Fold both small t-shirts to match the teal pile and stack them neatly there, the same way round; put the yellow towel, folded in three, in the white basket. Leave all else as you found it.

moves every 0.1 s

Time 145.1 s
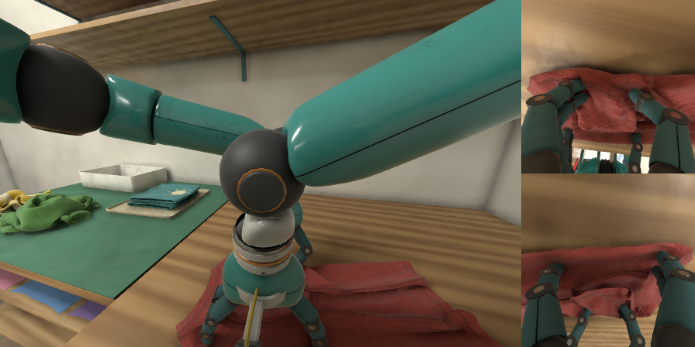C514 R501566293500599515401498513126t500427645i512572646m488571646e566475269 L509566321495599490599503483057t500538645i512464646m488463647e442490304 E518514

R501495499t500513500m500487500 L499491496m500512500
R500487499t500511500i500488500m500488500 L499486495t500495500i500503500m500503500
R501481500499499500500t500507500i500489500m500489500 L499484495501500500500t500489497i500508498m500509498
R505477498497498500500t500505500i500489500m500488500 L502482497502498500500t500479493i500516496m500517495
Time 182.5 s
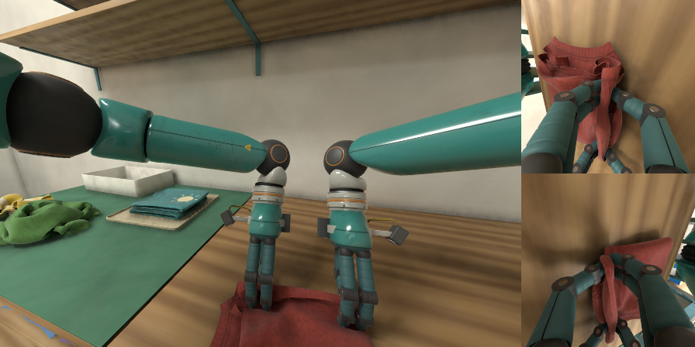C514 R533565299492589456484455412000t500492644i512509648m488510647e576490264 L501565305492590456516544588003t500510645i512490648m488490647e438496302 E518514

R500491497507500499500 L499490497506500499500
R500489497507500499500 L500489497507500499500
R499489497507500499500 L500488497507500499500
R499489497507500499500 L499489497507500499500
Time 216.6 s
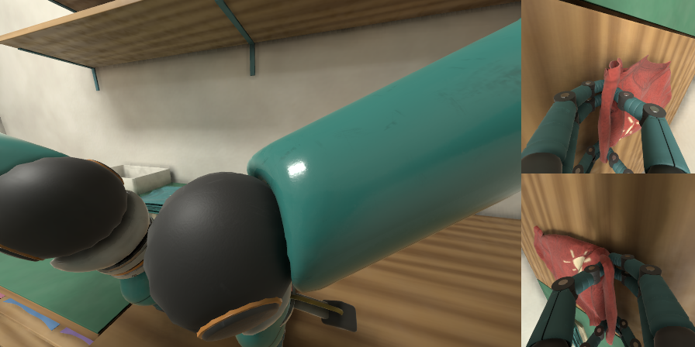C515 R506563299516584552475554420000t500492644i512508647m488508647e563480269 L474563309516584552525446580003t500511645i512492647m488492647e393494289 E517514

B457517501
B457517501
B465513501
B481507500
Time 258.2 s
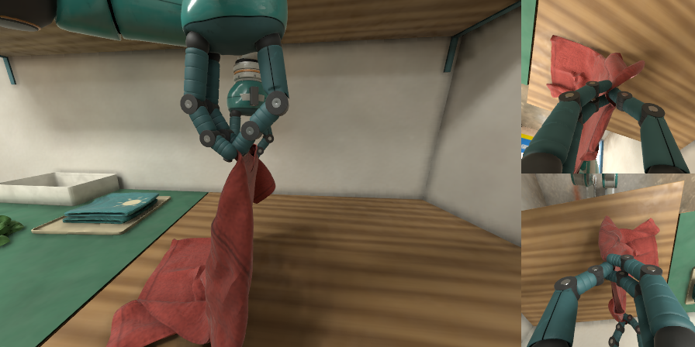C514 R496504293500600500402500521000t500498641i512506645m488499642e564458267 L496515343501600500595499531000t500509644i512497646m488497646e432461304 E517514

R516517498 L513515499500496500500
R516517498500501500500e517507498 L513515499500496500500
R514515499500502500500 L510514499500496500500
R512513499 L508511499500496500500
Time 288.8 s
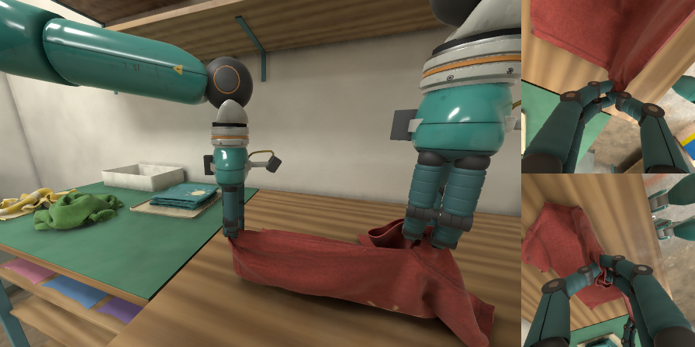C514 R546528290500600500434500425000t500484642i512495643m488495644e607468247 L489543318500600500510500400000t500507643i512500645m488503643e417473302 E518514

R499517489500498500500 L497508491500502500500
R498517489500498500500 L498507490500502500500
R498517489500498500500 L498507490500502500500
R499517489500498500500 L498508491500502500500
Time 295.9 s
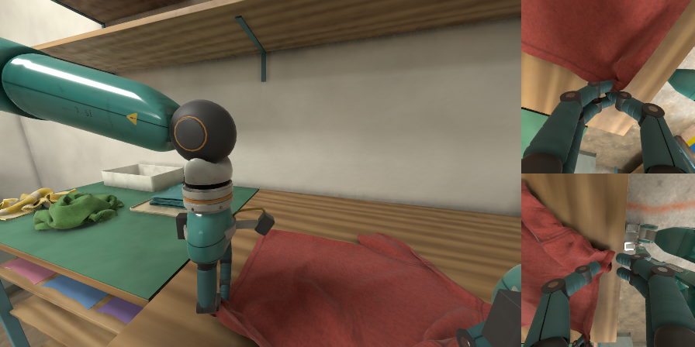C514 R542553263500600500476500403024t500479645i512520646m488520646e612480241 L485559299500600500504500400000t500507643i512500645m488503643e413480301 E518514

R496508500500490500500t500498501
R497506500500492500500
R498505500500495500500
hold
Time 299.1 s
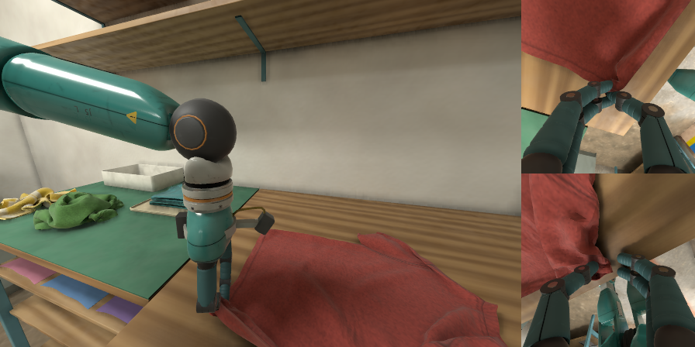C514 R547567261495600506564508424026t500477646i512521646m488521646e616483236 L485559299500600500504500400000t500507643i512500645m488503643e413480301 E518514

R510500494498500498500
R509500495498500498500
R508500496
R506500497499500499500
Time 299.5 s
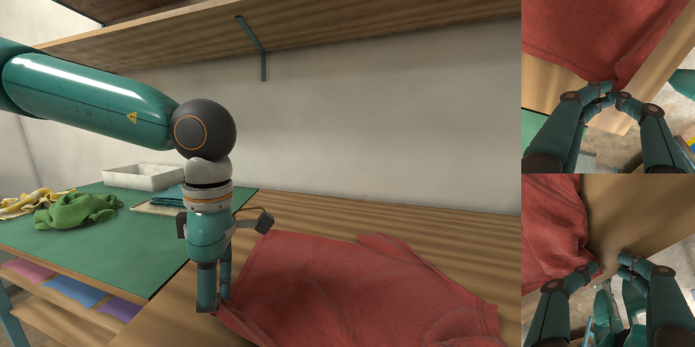C514 R550567258497600504564505424026t500478646i512521646m488521646e618482234 L485559299500600500504500400000t500507643i512500645m488503643e413480301 E518514

R504501498
hold
hold
R500500500
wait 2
R500497500t500503500i500498500m500498500
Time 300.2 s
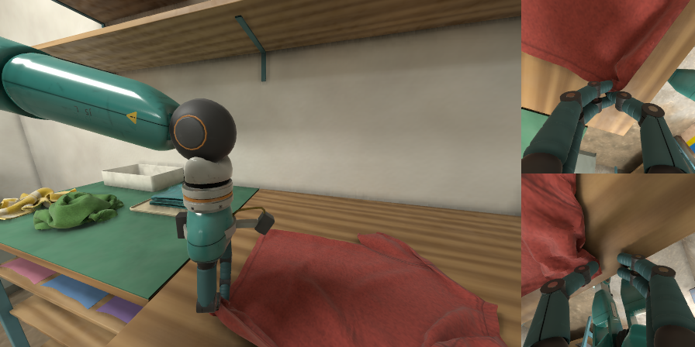C514 R551567258497600503565504424026t500478646i512521646m488521646e618482233 L485559299500600500504500400000t500507643i512500645m488503643e413480301 E518514

R500495500t500503499i500499500
R500492500t500509497i500494498m500494498
R500492500500501500500t500502500i500499500m500499500
R500494500500506500500t500506498i500496499m500496499
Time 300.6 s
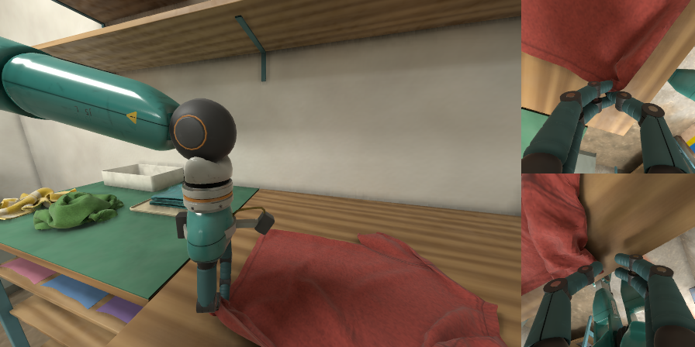C514 R551564258497600503563504423017t500483644i512518646m488517646e619480233 L485559299500600500504500400000t500507643i512500645m488503643e413480301 E518514

R499497501500512500500t500499501i500501501m500501501
R497499501499516500500t500497501i500501501m500501501
R495501501499517500500m500502501
R494501502500517500500
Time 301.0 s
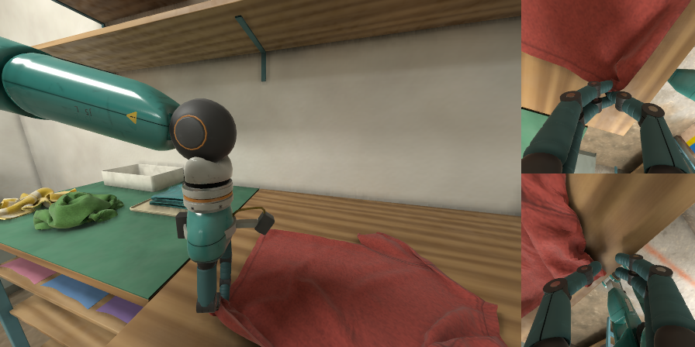C514 R550564258498600503544504410020t500481645i512518646m488518646e618481234 L485559299500600500504500400000t500507643i512500645m488503643e413480301 E518514

R494500502500517500500
R493500502500517500500
R493500502500517500500
R493500502500517499500
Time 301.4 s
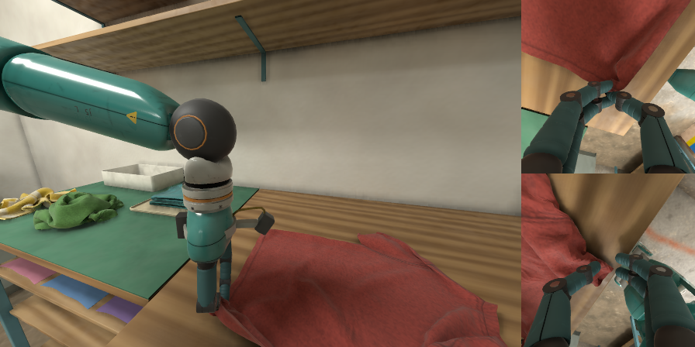C514 R547564259499600504520504402020t500481645i512518646m488518646e616484236 L485559299500600500504500400000t500507643i512500645m488503643e413480301 E518514

R493501502500517499500
R494501502500517500500
R496501502500517500500
R497501501500515500500
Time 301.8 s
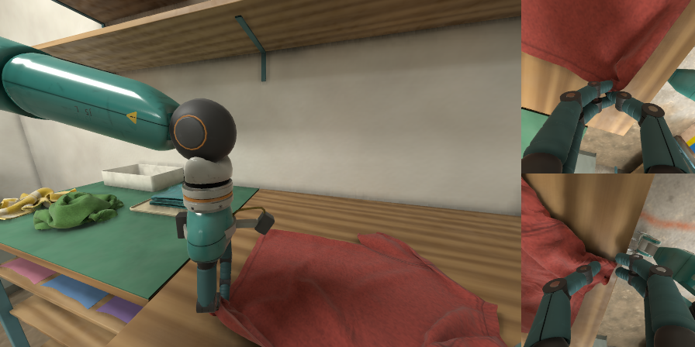C514 R544564260501600504495504400020t500481645i512518646m488518646e614487238 L485559299500600500504500400000t500507643i512500645m488503643e413480301 E518514

R498502500499512500500
R499506500
R500509500500502500500
R500509500
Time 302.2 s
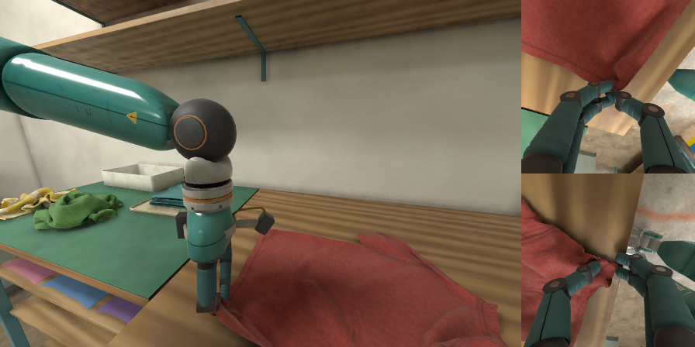C514 R544567260501600503486503401020t500481645i512518646m488518646e613489238 L485559299500600500504500400000t500507643i512500645m488503643e413480301 E518514

R500507500
hold
hold
R500503500t500503500i500497500m500497500
Rt500504500i500496500m500496500
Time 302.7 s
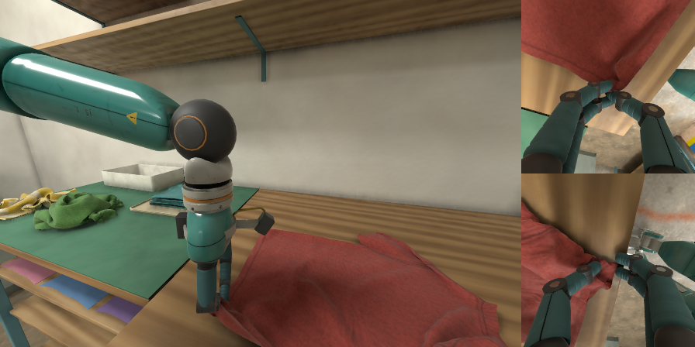C514 R544567260501600503486503401019t500482645i512517646m488517646e613490238 L485559299500600500504500400000t500507643i512500645m488503643e413480301 E518514

hold
Rt500504500i500496500m500496500
Ri500496500m500496500
Rt500503501i500496501
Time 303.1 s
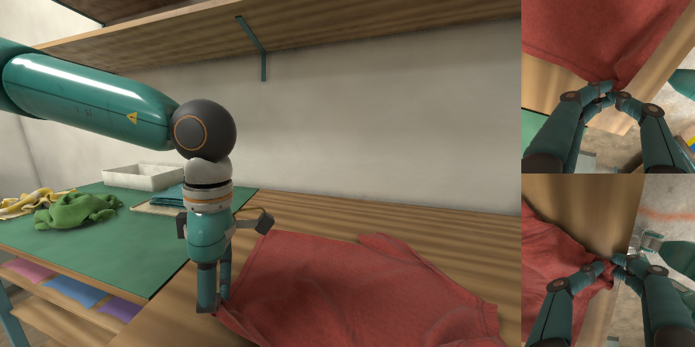C514 R544567260501600503486503401010t500486645i512513646m488513646e613490238 L485559299500600500504500400000t500507643i512500645m488503643e413480301 E518514

Rt500503501i500496501m500496501
Rt500504500i500496500m500496500
Rt500505500i500495500m500495500
Rt500505500i500494500m500495500
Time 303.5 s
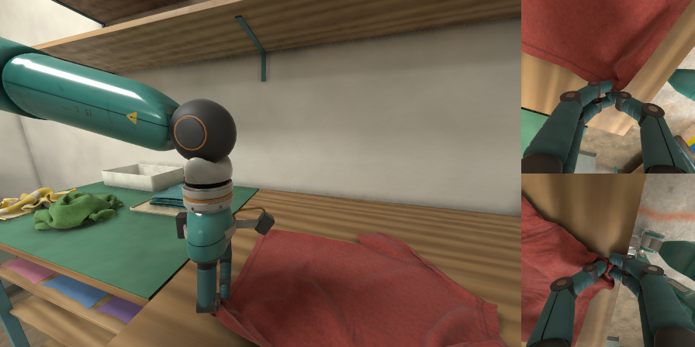C514 R544567260501600504486504401002t500490645i512509647m488508647e613490238 L485559299500600500504500400000t500507643i512500645m488503643e413480301 E518514

Ri500495500m500495500
Rt500499500i500495500m500495500
Ri500494500m500494500
Rm500494499
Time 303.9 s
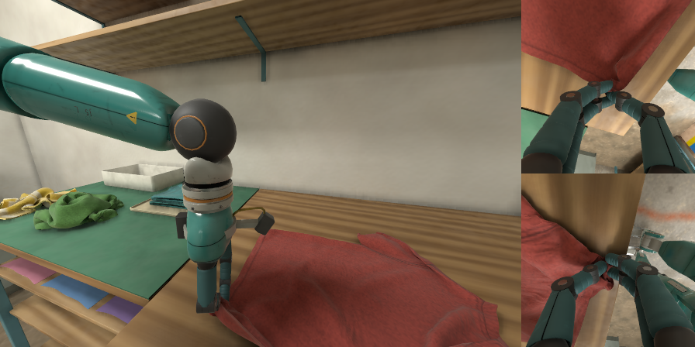C514 R544567260501600503486503401000t500489645i512504647m488505647e613490238 L485559299500600500504500400000t500507643i512500645m488503643e413480301 E518514

Rt500506498i500496498m500495498
Rt500517493i500489494m500488494
Rt500526486i500483489m500482489
Rt500526485i500483489m500480488
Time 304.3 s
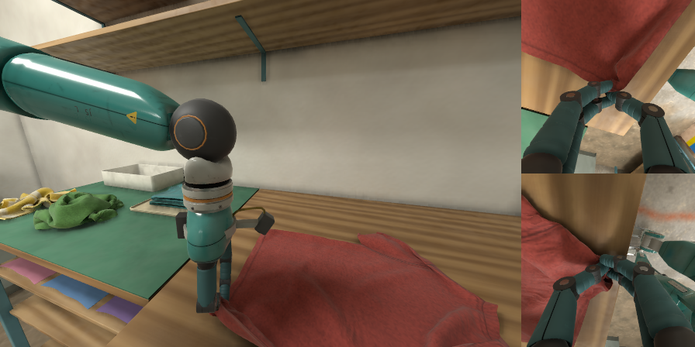C514 R544567260501600503486504401000t500494644i512496643m488504646e613490238 L485559299500600500504500400000t500507643i512500645m488503643e413480301 E518514

Ri500487492
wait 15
R501500499
R501496499
R500492499 L501499501
R500488500
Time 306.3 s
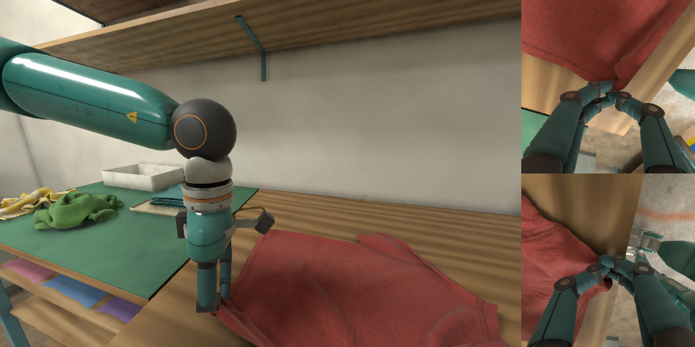C514 R544566260501600503486503401000t500494644i512496643m488505646e613489238 L485559300500600500504500400000t500507643i512500645m488503643e413480301 E518514

R500485501500502500500 L500499501
R501483501499504500500 L500499501500501500500
R503482503499505500500 L500499502
R505483505499507500500 L500499501500501500500
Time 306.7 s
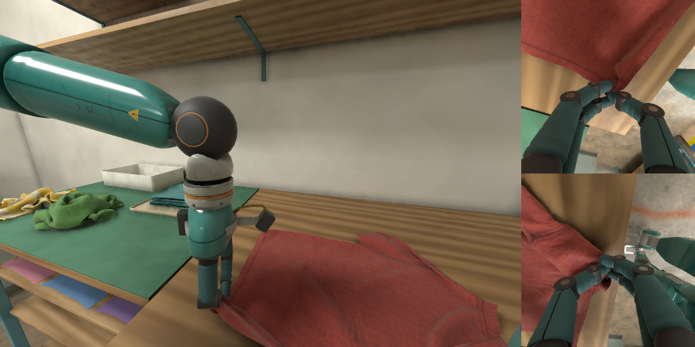C514 R545559261501600502482503402000t500495644i512496643m488505646e614485238 L485558300500600500503500400000t500507643i512500645m488503643e413480301 E518514

R506484507499508501500 L501499501
R508485508499507500500 L501498501500501500500
R509484509499507500500 L501498502500502500500
R509485510499508500500 L500499502
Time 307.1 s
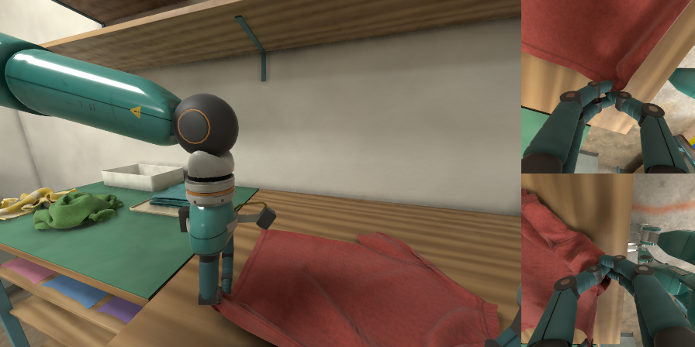C514 R548552264500600501471501404000t500495644i512496643m488505646e616480237 L486558301500600500501500400000t500507643i512500645m488503643e413479301 E518514

R508485511499508500500 L500499502
R507485510499508500500e502487498 L500499502500501500500
R506485510499506500500e501487498 L500498502
R506485510500504500500e501489499 L500498502500501500500
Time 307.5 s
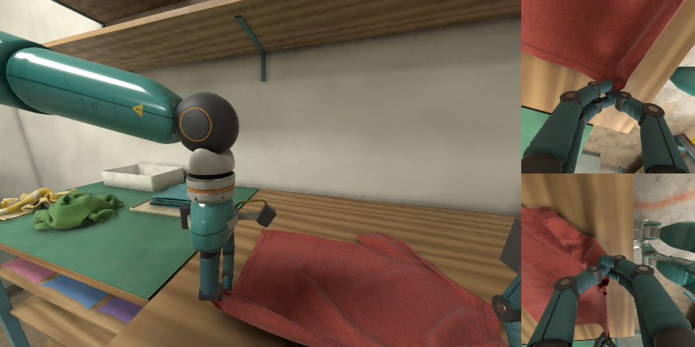C514 R551545268500600500460500408000t500495644i512496643m488505646e617475236 L486557302500600500500500400000t500507643i512500645m488503643e413479301 E518514

R505486510500504500500e501491499 L501499501500502500500
R505486510500504500500 L501499502
R506484512500504500500 L501497503
R506486511500504500500 L500499502500501500500
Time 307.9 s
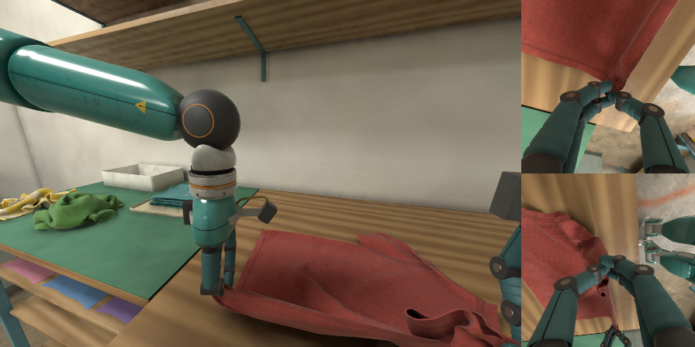C514 R553539273500600500455500411000t500495644i512496643m488505646e617471235 L486556303500600500499500400000t500507643i512500645m488503643e413479301 E518514

R505486512500504500500 L501499502500502500500
R505486512500504500500 L501497503
R505486512500504500500 L501497502500501500500
R505486512500504500500 L501497503500501500500
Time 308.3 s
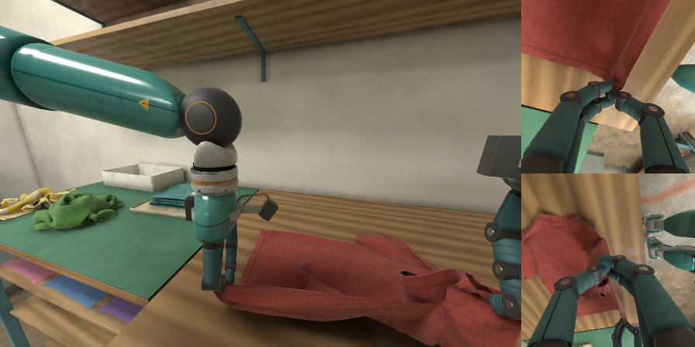C514 R555533278500600500450500413000t500495644i512496643m488505646e617468235 L486555303500600500497500400000t500507643i512500645m488503643e414478301 E518514

R505488511500503500500 L501498503
R504491510500503499500 L500499503500501500500
R503493507 L500499502
R502494505500501500500 L500499501500501500500
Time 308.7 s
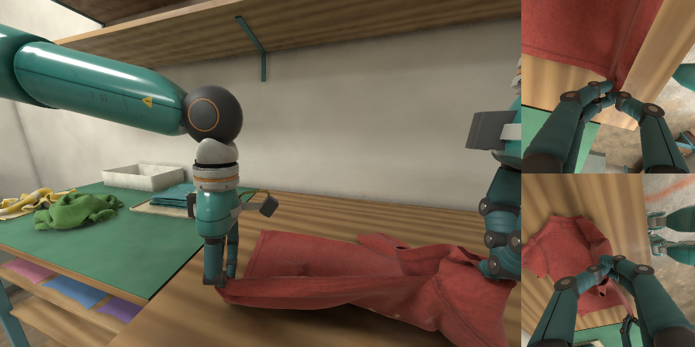C514 R557528282500600500446500416000t500495644i512496643m488505646e616466236 L487555305500600500496500400000t500507643i512500645m488503643e414478301 E518514

R501497503
L500500500
R500500500
hold
L500500500
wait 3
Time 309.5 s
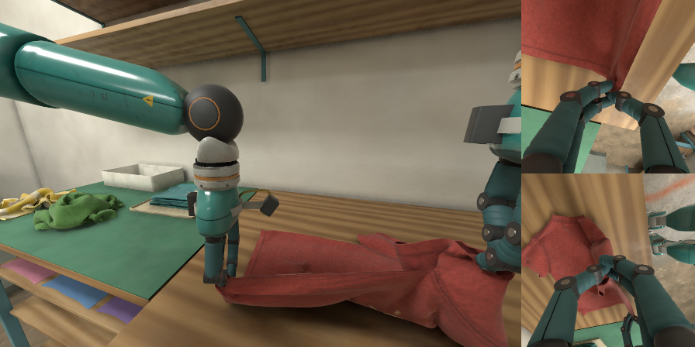C514 R557528283500600500446500416000t500495644i512496643m488505646e616466236 L487554305500600500495500400000t500507643i512500645m488503643e414478301 E518514

R501499501 L500498502
R502497503 L501494503500501500500
R503495505 L501491505
R503494506 L501489507500502500500
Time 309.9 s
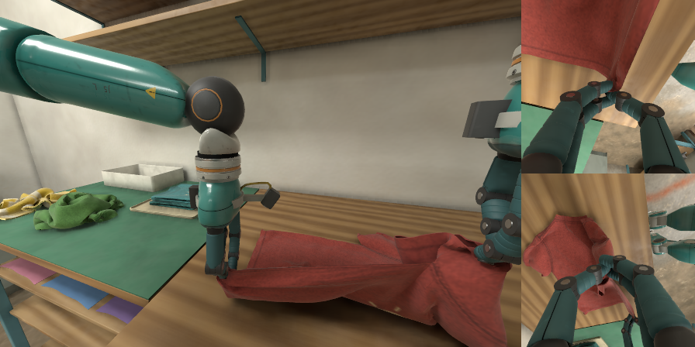C514 R558526284500600500446500416000t500495644i512496643m488505646e616465237 L487552306500600500494500400000t500507643i512500645m488503643e414476301 E518514

R504493508 L501486510500502500500
R505492510 L502483511500502500500
R505491511 L503483512500502500500
R505490511 L503484512500502500500
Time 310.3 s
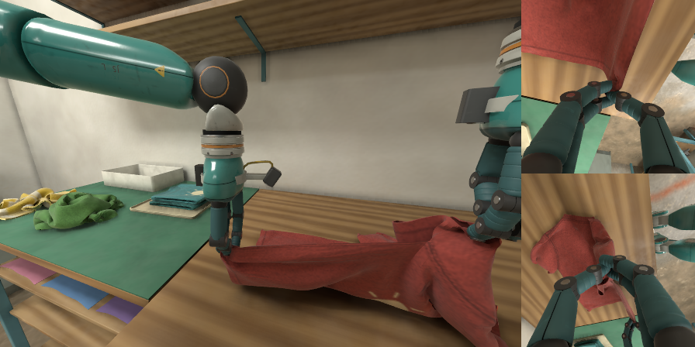C514 R560523288500600500446500416000t500495644i512496643m488505646e615464237 L488545311500600500491500400000t500506643i512500645m488503643e414473301 E518514

R505490511 L503484513500503500500
R505490511 L503484513
R504489512 L504484513500502500500
R504489513 L504484513500502500500
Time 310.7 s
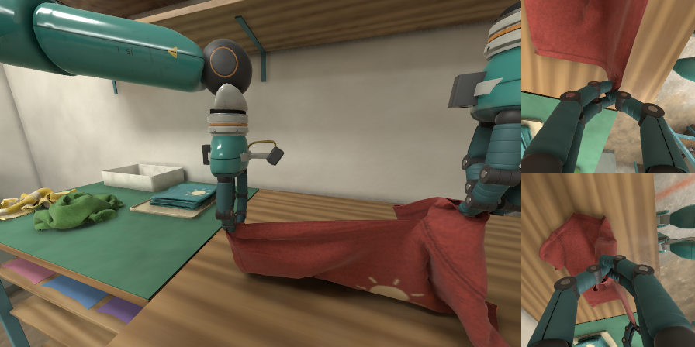C514 R562518293500600500446499416000t500495644i512496643m488505646e613463239 L490538317500600500488500401000t500506643i512500645m488503643e416470302 E518514

R505489513 L504485514500502500500
R505489513 L503486514
R504488513 L504485514
R504488514 L504485514
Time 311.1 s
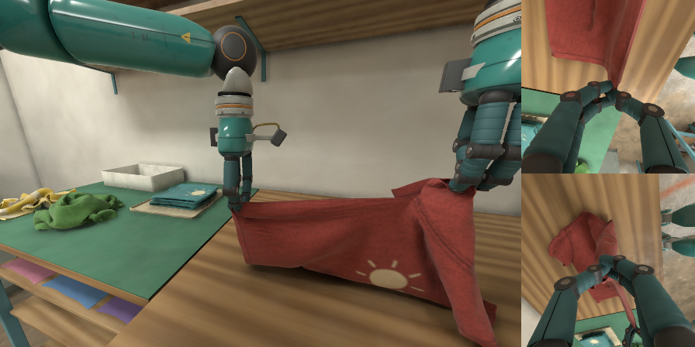C514 R564513299500600500446499416000t500495644i512496643m488505646e611461241 L491531322500600500487500401000t500506643i512500645m488503643e419467302 E518514

R505488514e494492505 L504487515
R505488514 L504487516
R505487515 L504487516
R505487515 L504487515
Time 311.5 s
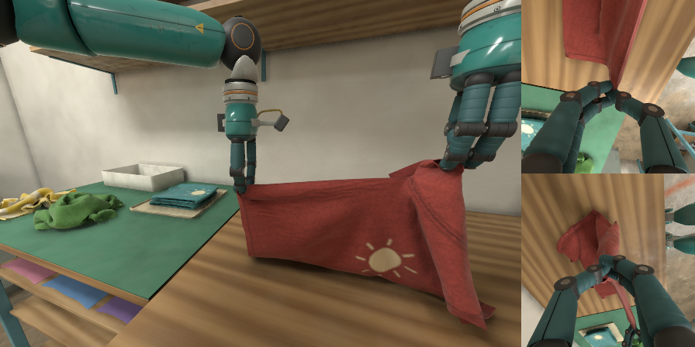C514 R566508305500600499446499416000t500495644i512496643m488505646e608458244 L493525329500600499487500401000t500506643i512500645m488503643e422465303 E518514

R505488513501501499500 L504489514
R503490511 L503491512
R503492509 L502493509
R502494506 L502495507
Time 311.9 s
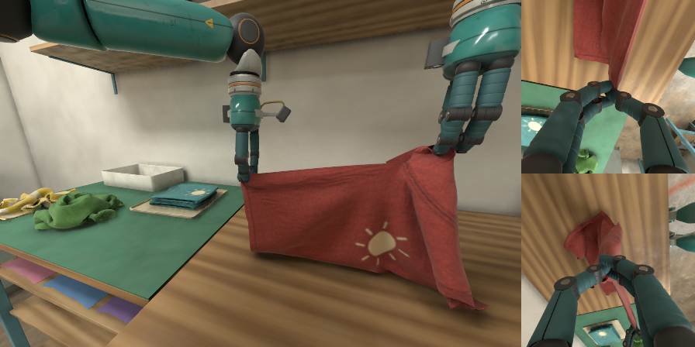C514 R567504310500600500446500416000t500495644i512496643m488505646e605457246 L494522334500600500486500401000t500506643i512500645m488503643e425464303 E518514

R501497503500500500500
hold
L500500500
hold
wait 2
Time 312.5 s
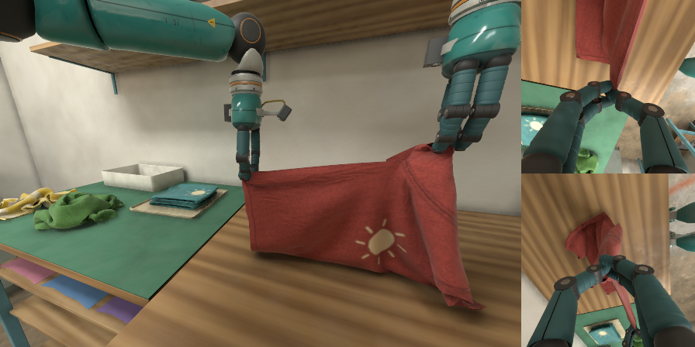C514 R567503310500600500446500416000t500495644i512496643m488505646e605456247 L495521334500600500487500401000t500506643i512500645m488503643e426464303 E518514

hold
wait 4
R503501499 L502500499
R507502497 L505501497
R510503495 L510502494
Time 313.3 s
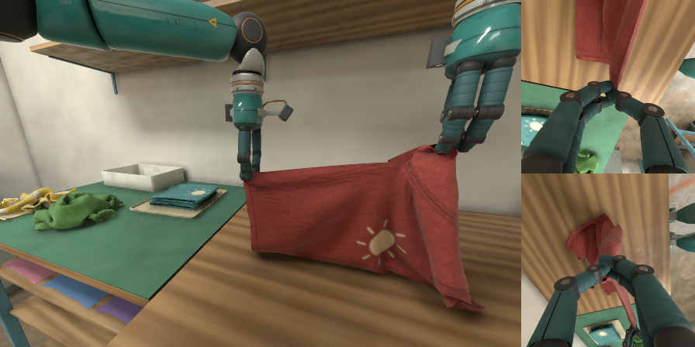C514 R569504309500600500446500416000t500495644i512496643m488505646e606457246 L496522334500600500486500401000t500506643i512500645m488503643e427464304 E518514

R512504493 L512503493e509497501
R514506491 L514504491
R515508490 L514505489
R514509489 L513507489
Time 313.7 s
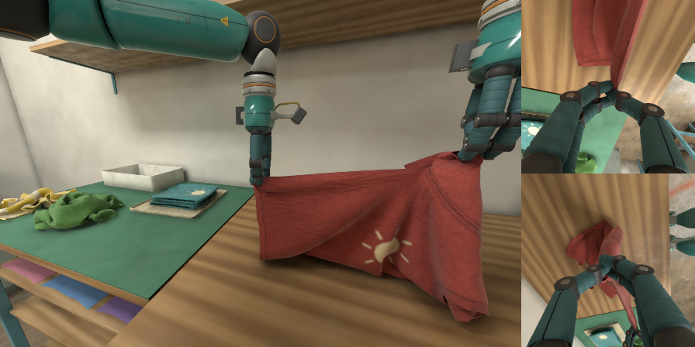C514 R574506306500600500446500416000t500495644i512496643m488504646e610458241 L501523330500600500486500401000t500506643i512500645m488503643e431463304 E518514

R511510489 L511508490
R509511489 L508509490
R507512489500501500500 L506510489
R506514487500502500500e509502488 L506512488
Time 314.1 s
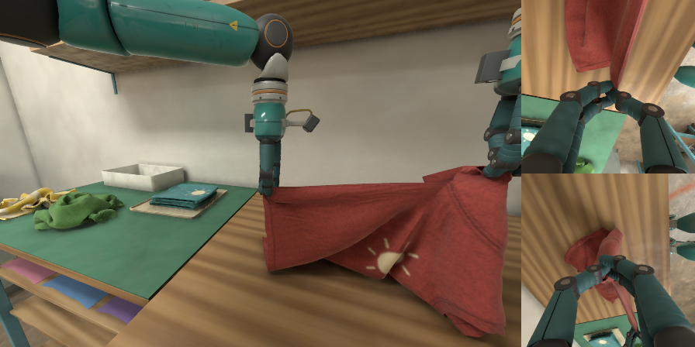C514 R578511301500600500445500416000t500495644i512496643m488504646e615460237 L505527325500600500486500401000t500506643i512500645m488503643e433465304 E518514

R505515486500502500500 L505514488
R504516486500502500500 L503515487
R502517486499502500500 L501516487
R500515487500502500500 L500515488
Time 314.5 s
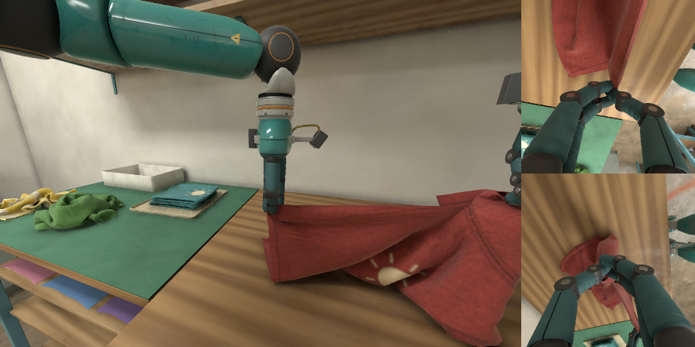C514 R580518295500600500443500418000t500495644i512496643m488504646e618462232 L507533320500600500487500401000t500506643i512500645m488503643e433468305 E518514

R498514487500502500500 L498514489
R496513488 L496513489
R494513488 L494512489
R492513489500501500500 L491513489500499500500
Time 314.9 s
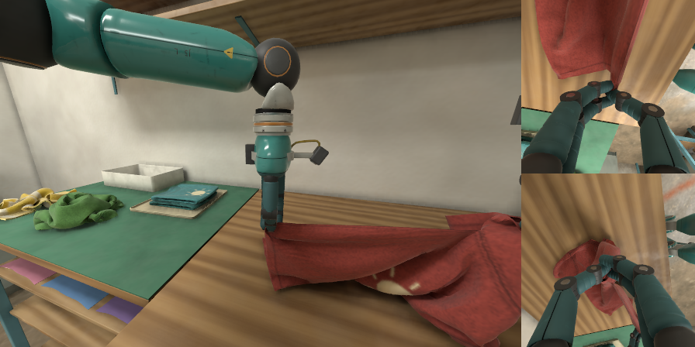C514 R578524290501600500441500419000t500495644i512496643m488504646e620464229 L506539315500600500486500401000t500506643i512500645m488503643e431471305 E518514

R490512489 L490513490
R488512489 L489513490500499500500
R487512489500501501500 L488513490
R486511489 L487512490
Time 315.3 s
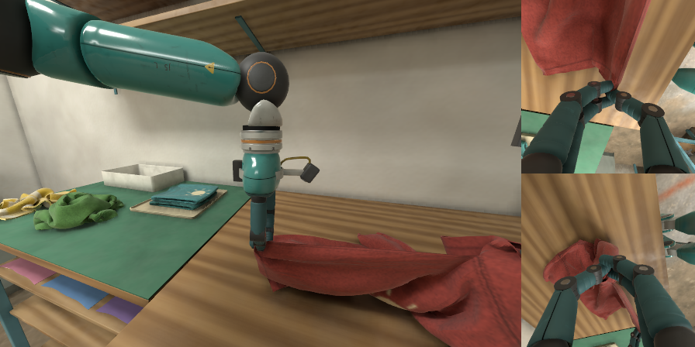C514 R573529286500600500440500420000t500495644i512496643m488504646e621467228 L501545311500600500488500401000t500506643i512500645m488503643e427473304 E518514

R486511489500501500500 L487512490500499500500
R486511490 L486512490
R486511490500501500500e498502504 L486511490
R486511489 L487510491500499500500
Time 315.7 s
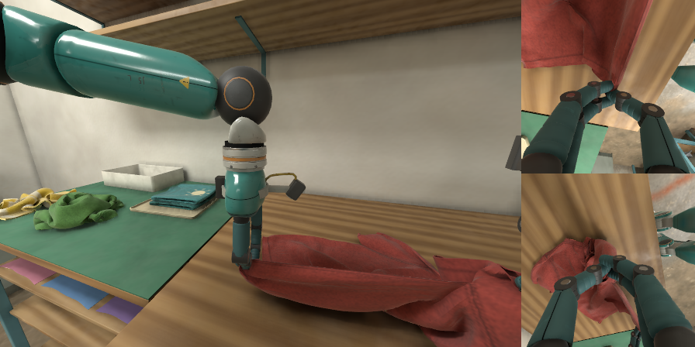C514 R567534281500600500439501421000t500495644i512496643m488504646e621468229 L495550306500600500489500401000t500506643i512500645m488503643e421475303 E518514

R487511489 L489510491
R488511489500501500500 L490509491
R488511488 L489509491500499501500
R488511488 L489509492
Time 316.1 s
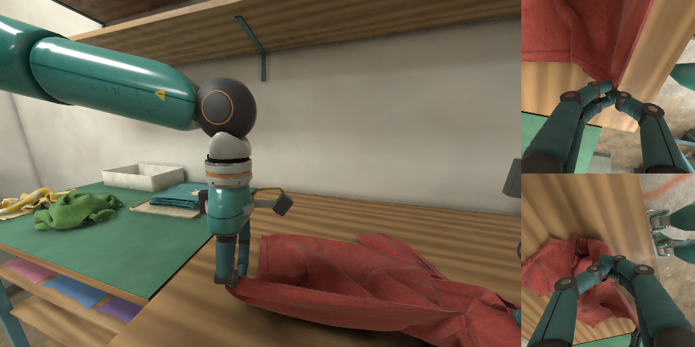C514 R562539276500600501438501421000t500495644i512496643m488504646e620470231 L491554303500600500490500400000t500506643i512500645m488503643e417477302 E518514

R488511488499501500500 L490509492500499500500
R489511489 L490508492
R488511489 L490508491500499500500
R488511488500501501500 L490508492500498500500
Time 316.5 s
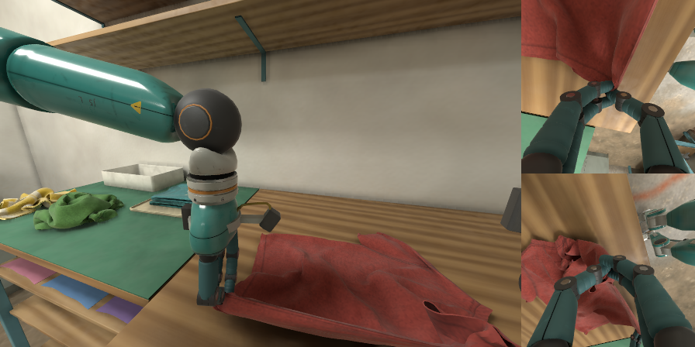C514 R557544271501600500438500422000t500495644i512496643m488504646e619474233 L486557299500600500492500400000t500506643i512500645m488503643e414479301 E518514

R488511488 L490508493
R488511488 L490507492
R488510489 L490506492500499500500
R489509490500501500500 L491506493
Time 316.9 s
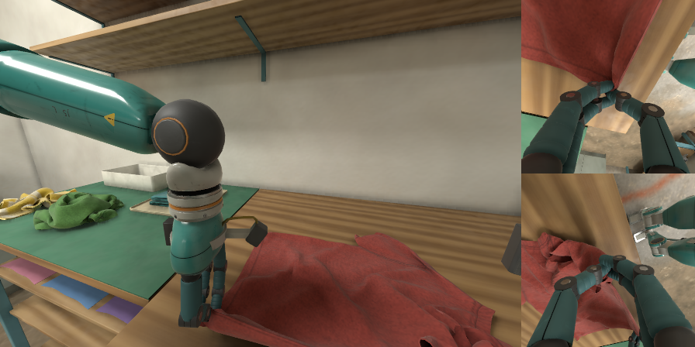C514 R551549266500600500437500422000t500495644i512496643m488504646e618477234 L482560296500600500494500400000t500506643i512500645m488503643e410480300 E518514

R491507491 L492505495
R494506493 L495503497500499500500
R496504495 L496502498
L498501498
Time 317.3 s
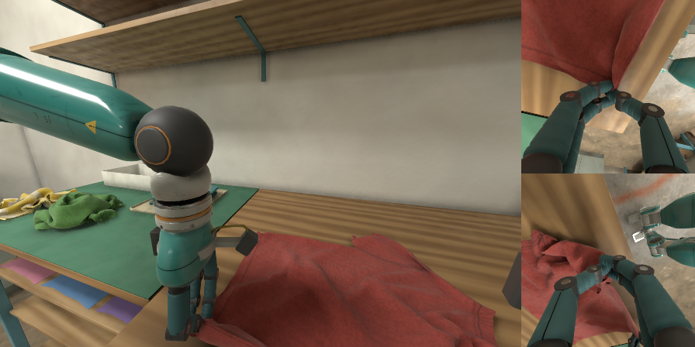C514 R548551263500600500436500423000t500495644i512496643m488504646e617480236 L479562294500600500495500400000t500506643i512500645m488503643e408481299 E518514

R499501499
L500500500
hold
hold
R500498500 L500499500
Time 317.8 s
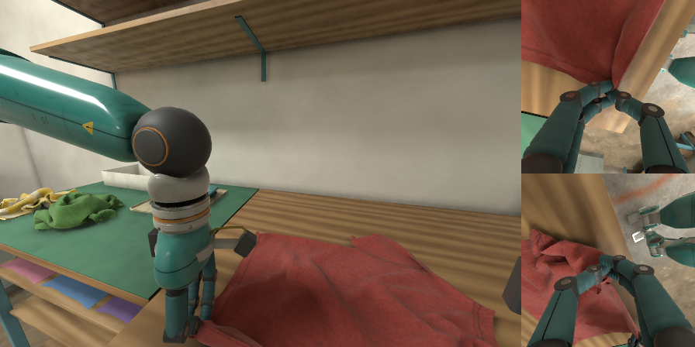C514 R548551263500600500436500423000t500495644i512496643m488504646e616480236 L479562294500600500495500400000t500506643i512500645m488503643e408481299 E518514

R500495500 L501499500500501500500
R500492499 L502497501
R501490499 L503497501500502500500
R501488499 L503496501500502500500
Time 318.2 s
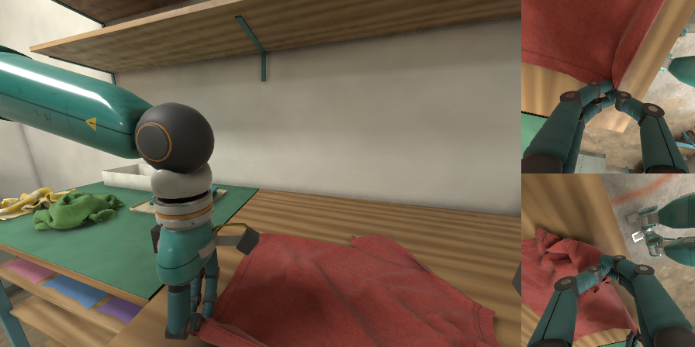C514 R548548263500600500436500423000t500495644i512496643m488504646e617478236 L480561294500600500493500400000t500506643i512500645m488503643e408480299 E518514

R501485499 L504495502500502500500
R501485499 L504494503500503500500
R501485500 L503494503i500517490
R501485502 L502495502500502500500
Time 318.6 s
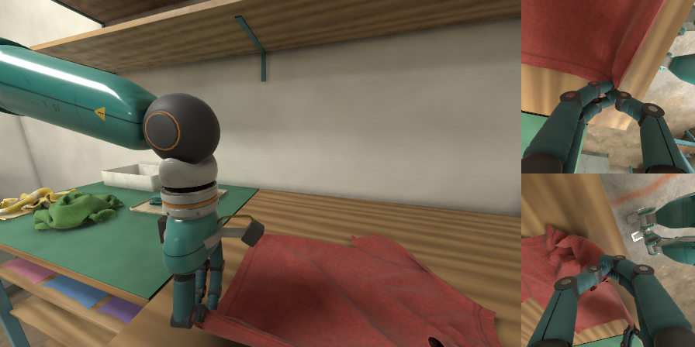C514 R549541263500600500436500423000t500495644i512496643m488504646e617474235 L482558295500600500490500401000t500506643i512500645m488503643e409479299 E518514

R501485504 L502495503
R502486505e500487500 L503494504500501500500
R503486507 L503494505e503493502
R504487509 L502495505500501500500
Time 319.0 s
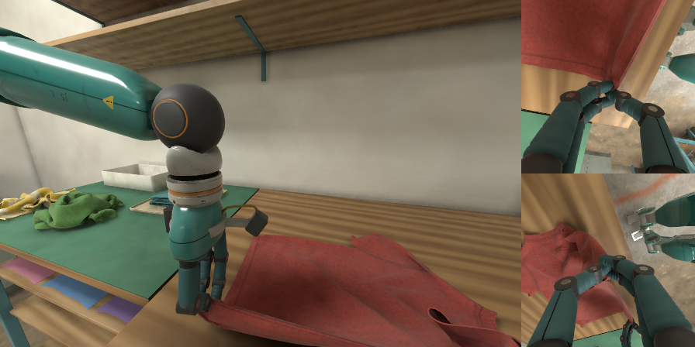C514 R550535265500600500436500423000t500495644i512496643m488504646e617469235 L483556297500600500488500401000t500506643i512500645m488503643e410477300 E518514

R504487510 L502495506
R504488510 L502495506500501500500
R504490510 L502495505
R503492508 L501497504500501500500
